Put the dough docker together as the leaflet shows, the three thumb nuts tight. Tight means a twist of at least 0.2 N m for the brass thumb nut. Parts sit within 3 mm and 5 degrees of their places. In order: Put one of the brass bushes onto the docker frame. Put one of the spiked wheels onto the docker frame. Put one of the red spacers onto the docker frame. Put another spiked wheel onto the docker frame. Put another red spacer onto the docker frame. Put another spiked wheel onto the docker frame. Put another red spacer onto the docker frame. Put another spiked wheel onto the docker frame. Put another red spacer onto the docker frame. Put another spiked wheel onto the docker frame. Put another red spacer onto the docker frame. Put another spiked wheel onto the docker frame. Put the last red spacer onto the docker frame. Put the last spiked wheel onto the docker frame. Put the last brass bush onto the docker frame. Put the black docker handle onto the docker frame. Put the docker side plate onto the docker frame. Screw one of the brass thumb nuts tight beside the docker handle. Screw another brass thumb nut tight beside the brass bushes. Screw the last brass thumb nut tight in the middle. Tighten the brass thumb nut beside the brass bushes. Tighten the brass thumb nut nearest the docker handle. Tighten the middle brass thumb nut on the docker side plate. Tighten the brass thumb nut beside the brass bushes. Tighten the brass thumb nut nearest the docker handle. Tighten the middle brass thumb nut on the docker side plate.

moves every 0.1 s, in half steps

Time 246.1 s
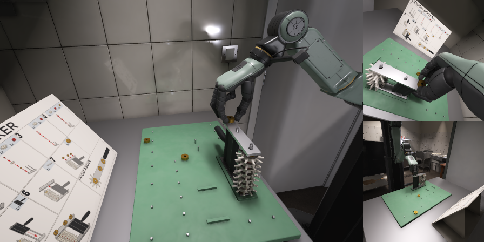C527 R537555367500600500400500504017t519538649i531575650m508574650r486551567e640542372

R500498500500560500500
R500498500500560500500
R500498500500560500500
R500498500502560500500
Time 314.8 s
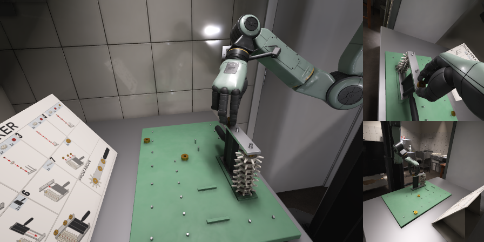C527 R537556368500600500447500415019t519535649i532571651m508574650r486549579e621541377

R502500502500530500500t501515497i498496498m500494498r500500496
R500500500500546500500t502512498i499496498
R500500498500558500500t502510498i499495498r500500497
R500500498502564500500t502511497r500500497
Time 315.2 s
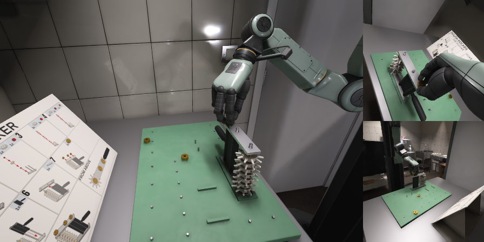C527 R537556368501600500422500438017t519537649i531572650m508575650r487549575e629542374

R500500500502566500500t502512496i499494498m500493497r500500497
R502500500500566502500t502513496r500501497
R502500500500564502500t502514496i498493498m499492497r500501497
R500500500500552502500r500501497
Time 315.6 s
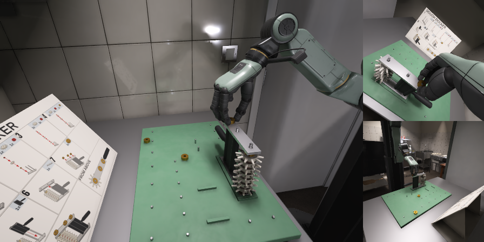C527 R537556368500600500401500483016t519538649i531572650m508575650r486550571e639542372

R500500500502536500500r500501497
R500498500502518500500
R500500500500506500500t502511497i499494498m500493497r500501498
Rt502509498i499495498m500494498r500501499
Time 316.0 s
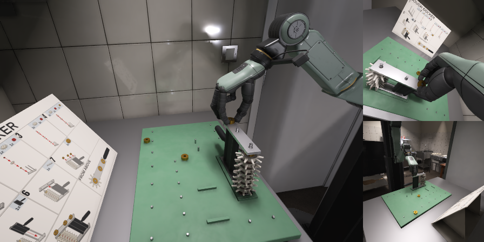C527 R537556367500600500400500500016t519538649i531572650m508574650r486551568e641542372

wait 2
Rt501510498
Rt501508498i499496499m500496498
Rt500503500i500499500m500499500
Rt500499500i500501500m500501500
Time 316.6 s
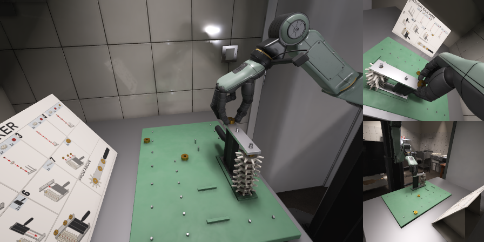C527 R537556368500600500400500500018t519537649i531573650m508575651r486551567e641542372

R500500500500498500500
Rt500499500i500501500
R500500500500496500500t500499500m500501500
R500498500500492500500t500497500i500503500m500503500
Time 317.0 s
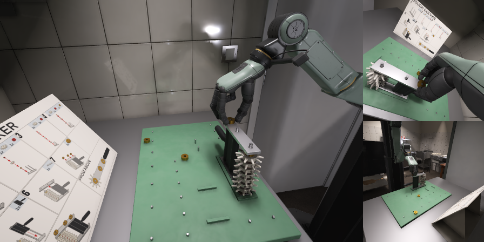C527 R537556368500600500400500497021t519536649i531575650m508577651r486551567e641542372

R500498500500482500500t500496500i500506500m500505500r500499503
R500500500500470500500m500504499r500497507
R500500502500454500500t501499500i499503500m500501500r500497508
R500500502500442500500r500499507
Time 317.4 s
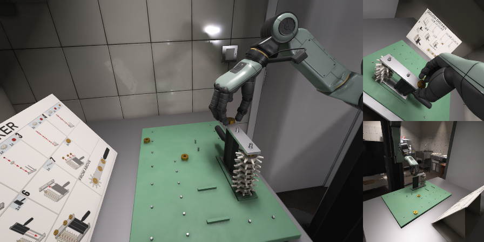C527 R537555368500600500405500470029t519532649i531580650m508581650r487548575e638542372

R500500500500436500500i500499500m501499500r500500505
R498500500498436500500
R498500500498434498500r500500502
R500500502500436498500
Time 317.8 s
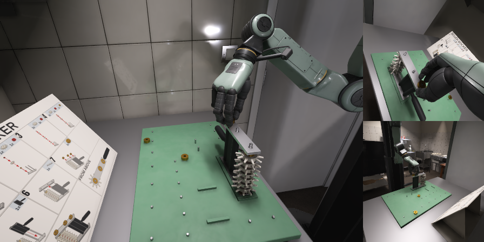C527 R537556368500600500426500432028t520532649i531579650m508580650r486548579e628542375

R500500502500448500500
R500500500500464500500
R500500498500482498500
hold
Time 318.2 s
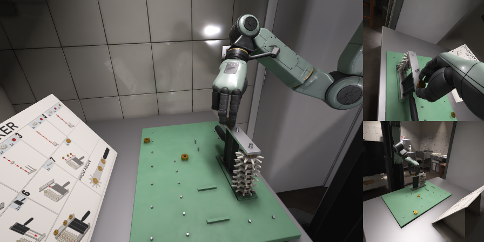C527 R537556368500600500449500414028t520532649i531579650m509580650r486549579e620540377

hold
R502500500500500500500
hold
R500500500t500503500i500497500m500498500
Rt500506500i500494500m500495500
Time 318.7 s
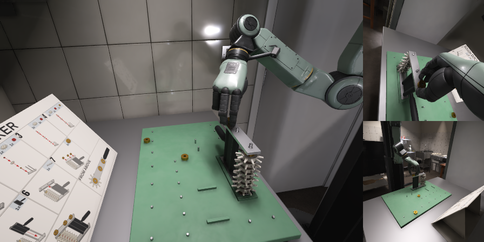C527 R537556368500600500449500414028t520533649i531579650m509580650r486549579e620540377

Ri500494500m500495500
Rt500501500i500494500m500494500
R500500500500502500500i500494500m500499500
Rt500507498i499497499m499497498
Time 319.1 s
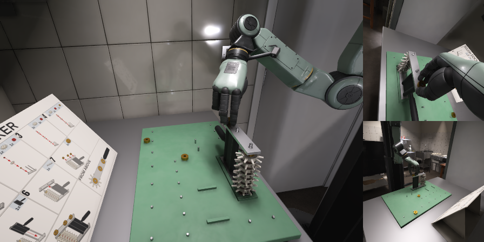C527 R537555368500600500449500414019t520535649i531573651m509575651r486549579e620540377

R500502502500504500500t501521494i498492497m499491496r500500498
R500500502500506500500t503531489i497487495m499486494r500500496
R500500502500510500500t502525492i498489496m499489496
R498500500500516500500t502523492m499488495r500500497
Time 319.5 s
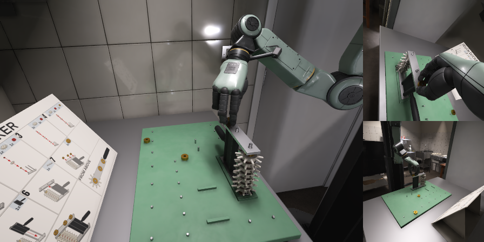C527 R537556368500600500444500417016t520538649i531572650m508575650r487549576e622541377

R498500500500520500500r500500497
R500500500500522500500t503524492i498488496m500487495r500500497
R500500502500524500500r500501497
R500500502500524500500r500501497
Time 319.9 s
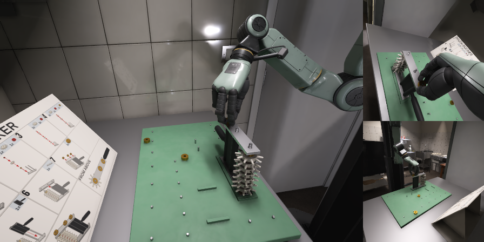C527 R537556368500600500431500427016t519538649i531571650m508575650r486549572e626541375

R500500500500522500500r500501497
R500500500500516500500t503527490i497487495m499485494r500501497
R500500502500510500500
R500500502502508500500r500501498
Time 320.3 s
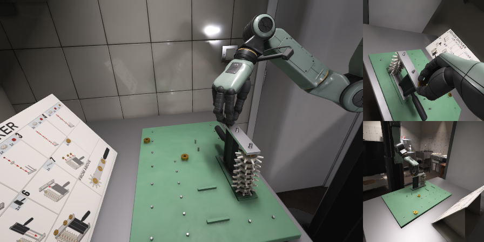C527 R537556368500600499423500436015t520538649i530572650m508575650r486550569e629542374

R500500502502508500500t503529489i498486494m499485493r500501499
R500500502500506500500t503532487i498484493m499484492
R500500502500508500500i498484494
R500498502500514500500
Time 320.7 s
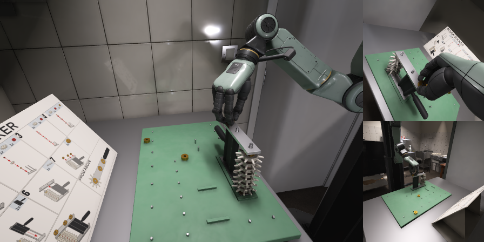C527 R537556368500600500419500441015t520539648i532571650m508575650r486551568e631542374

R500498500500518500500
R500498500500516500500
R500498502500510500500
R500498502500508502500
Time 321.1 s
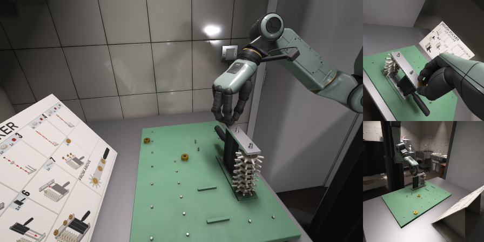C527 R537556368500600500413500450015t519539648i532571650m508575650r486551568e633542373

R500498500500508500500
R500498502500508500500
R500498502500508500500
R500498502500514500500
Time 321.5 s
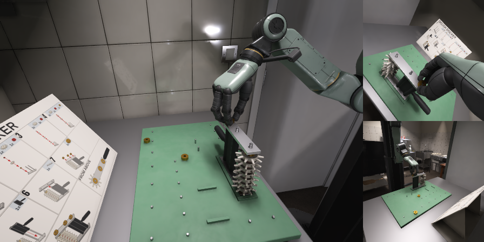C527 R537556368500600500410500456015t519539648i532571650m508575650r486551568e635542373

R500498502500520500500
R500498502502522500500
R500498502502522500500
R500498502500524500500
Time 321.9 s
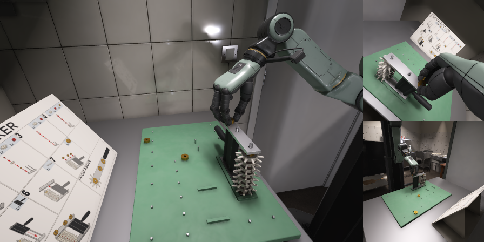C527 R537556368500600500404500470015t519539648i532571650m508575650r486551568e637542372

R500498502500524500500
R500498502500522500500
R500498502500522500500
R500498502500522500500
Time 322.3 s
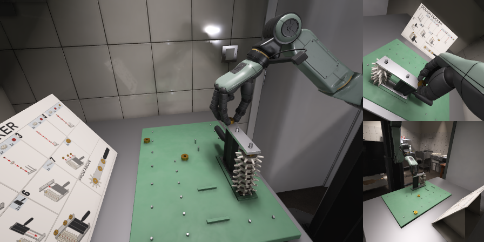C527 R537556367500600500401500485015t519539648i532571650m508575650r486551568e640542372

R502498500500522500500
R502498502500524500500t505531488m499483493
R500498502502524500500
R500498502502522500500
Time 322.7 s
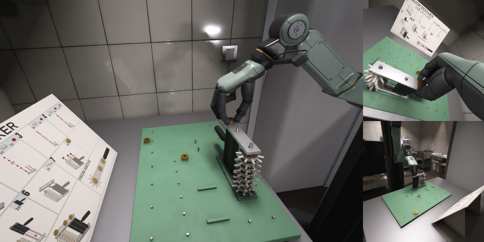C527 R537556367500600500400500505014t519539648i532571650m507574650r486551568e641542372

R500498502500522500500
R500498502500522500500i495484494
R500498502500522500500
R500498502500524500500
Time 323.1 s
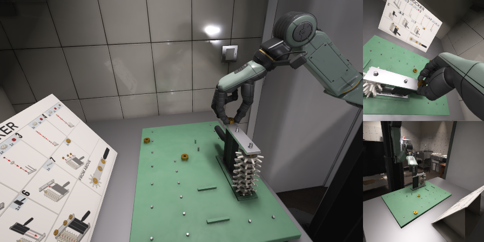C527 R537556367500600500402500522014t518539648i531571650m507574650r486551568e641542372

R500498502500524500500
R500498502500522500500
R500498502500522500500
R500498502500524500500t508531488i497483493
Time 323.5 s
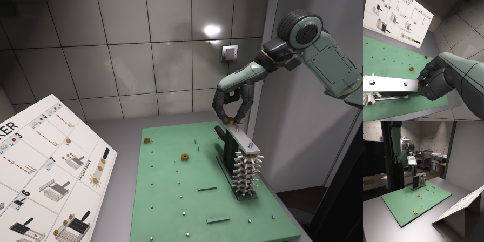C527 R537556367500600500408500538014t517539648i531571650m507574650r486551568e640542372

R502498502500524500500
R502498502500522498500
R500498502500522498500
R500498502500524500500
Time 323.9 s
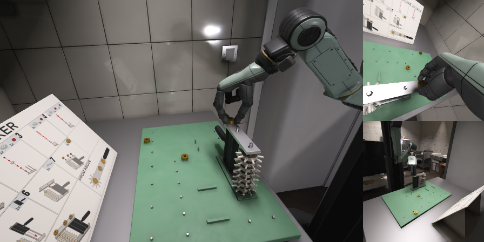C527 R537556367500600500415500553014t517539648i532570650m507574650r486551568e637542371

R500498502500522500500
R500498502500518500500
R502498502500514498500
Rt510531488
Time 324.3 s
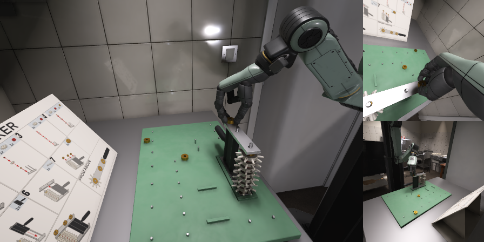C527 R537556367500600500424500564013t517539648i532570649m507574650r486551568e635542371

hold
hold
Rt505516495i498492497m500492497
Rt499500500i500499500m500499500
Ri500501500m500501500
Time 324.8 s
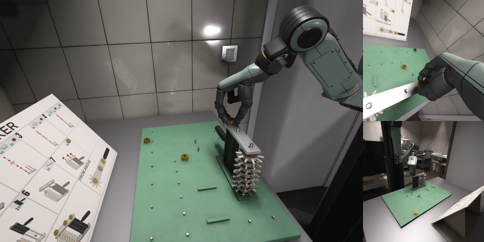C527 R537556367500600500424500565015t517538649i532570650m507574650r486551568e634542371

Rt500500499
Ri500501500m500501500
Rt500500499i500501500m500501500
Rt501496500i500505500m500505500r500500501
Rt502495501i499508500r500498505
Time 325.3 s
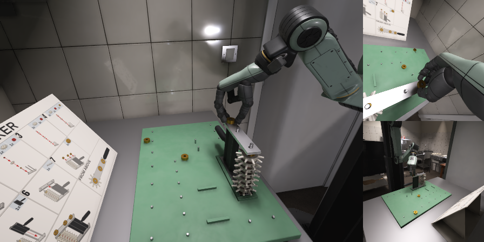C527 R537556368500600500424500565020t516536648i532573650m507576650r486551568e634542371

Rt503496501i499508500m501503500r500499506
Rt502499500i498505500m501500500r500499507
Ri499500500r500499506
Rr500499505
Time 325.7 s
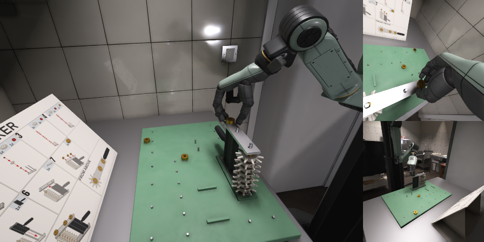C527 R537556368500600500424501565029t519532648i531581650m508580650r487549576e634542371

hold
Rr500500502
hold
R498488500t500497500i500503500m500504500
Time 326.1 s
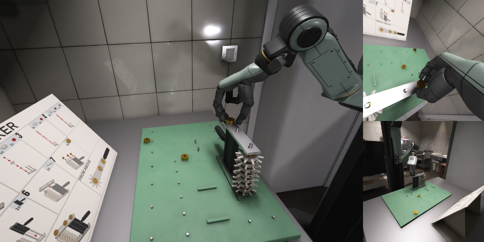C527 R537555368500600500424501565028t519532648i531580650m508580650r487549580e634542371

R498468500
R486460502i500503500
R464468506500498500500
R440486508502494500500
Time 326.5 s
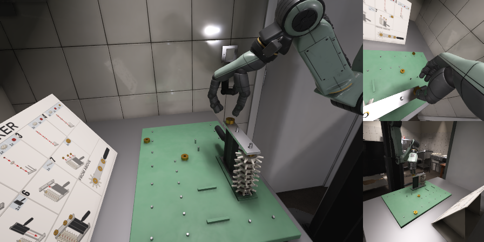C527 R533549368500600500424500565035t519529648i531583650m508583650r487549580e627542369

R424506510502492500500
R422530510500490500500
R428556510500488500500
R438574510500488502500
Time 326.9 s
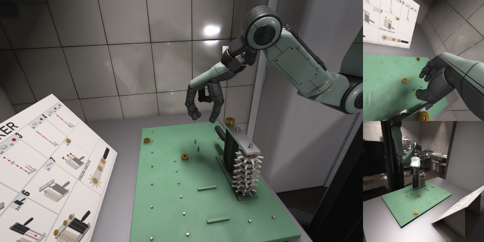C527 R515557370501600500418501558035t519529648i531583650m508584650r487549580e617540368

R448584508500486504500
R454590506500486502500
R456592506500488502500
R462588504500490504500
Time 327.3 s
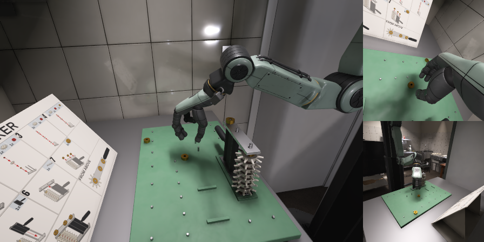C527 R506573372501600500414501550035t519529648i531583650m508584650r487549580e616540369

R470578502500492502500
R480562502500494502500
R490548502
R498532500500498502500
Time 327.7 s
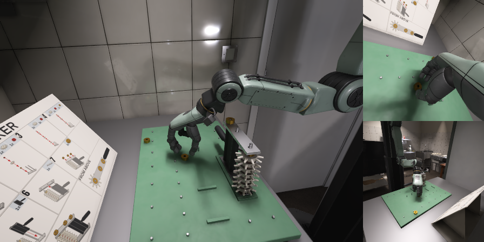C527 R501588372501600500411501546035t519529648i531583650m508584650r487549580e615539370

R502514500
hold
hold
hold
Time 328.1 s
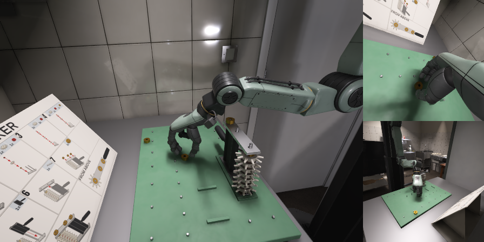C527 R501589372500600500411500546035t519529648i531583650m508584650r487549580e615539370

R500508498
R500516498t501507499i500497499m500496499r500500499
R500518500t500501500i500499500m500498500r500499500
R500514500t501504500i500498500m500498500
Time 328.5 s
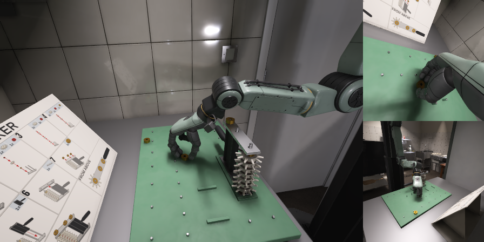C527 R501592372500600500411500546030t519532648i531582650m508581650r487548579e615540370

R500510500t501512497i499494499m500495498r500500497
R500508500t500499500i500500501m500499500r500501500
Ri500501500m500501500r500500501
Rt499491502m500503501
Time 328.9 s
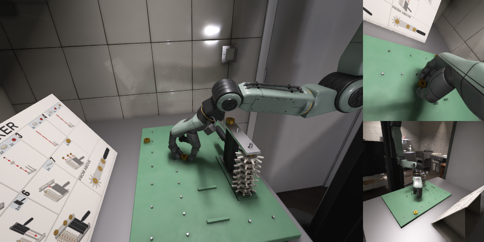C527 R501594372500600500411500546028t519533648i530581650m508580649r487548579e615540370

Rt500496501
Rt500499500
Rt500502500m500499500
Rt500505500i500497500m500496500
hold
Rt500504500i500497500m500496500
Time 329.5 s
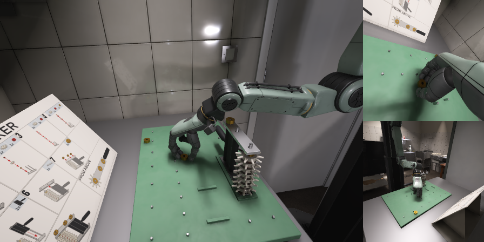C527 R501594372500600500411500546025t519534648i530579649m508578650r487548580e615540370

Rt500504500i500497500m500496500
Ri500497500m500496500
Rt500504500i500497500m501500500
Rt500501500i500501500m501500500
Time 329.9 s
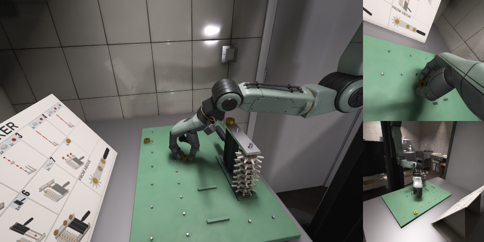C527 R501594372500600500411500546020t520537649i530576650m508575650r487548580e615540370

Rt500505499i500499500m500497499r500500499
Rt501509497i499497499m499494498r500500496
Rt501510497i499495499
Rt501510497i499494499m500494498r500500496
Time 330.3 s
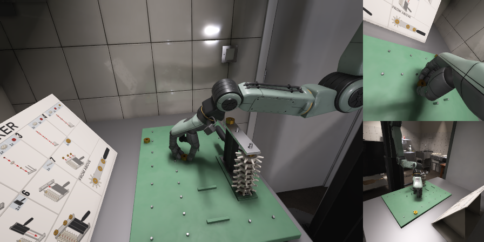C527 R501594372500600500411500546018t520539648i530576650m508575650r487548576e615540370

Rr500500497
Rm500494498r500500497
Rt501510497r500501497
R500498500
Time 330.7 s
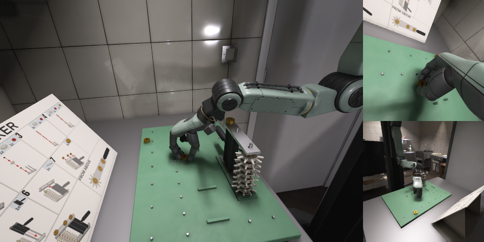C527 R501594372500600500411500546017t520538648i530575650m508574650r487549573e615540370

R500484500r500501497
R504466498498498500500
R514448486498488500500r500501497
R528436476500478500500
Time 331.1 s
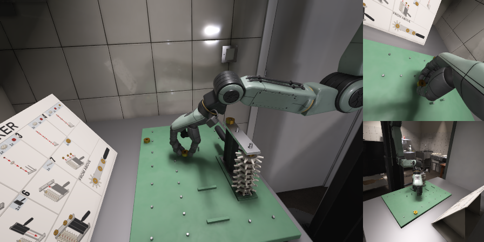C527 R502587371500600500410500543017t520539648i530575650m508575650r487550569e617540370

R534434470500470500500t500511497i500495498r500501498
R536440468500466500500m500494498r500502499
R534444468500464500500
R532448470500464498500
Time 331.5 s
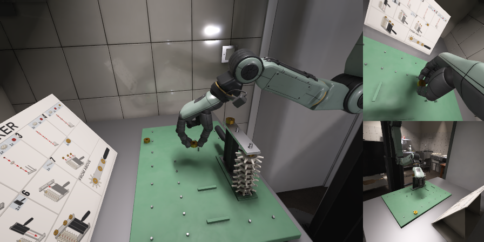C527 R510573364499600500402499519017t520539648i531575649m508575650r486552567e623541370

R532450472500464498500
R532454472498464498500
R532454470498464498500
R532454470500464498500
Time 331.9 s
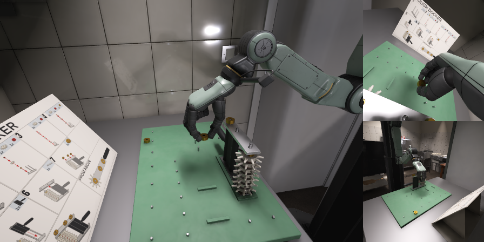C527 R517563358500600500400500492017t520539648i531575649m508575650r486552567e625541371

R532454470500464500500
R534456470498464500500
R536458468498464498500
R538458466500464498500
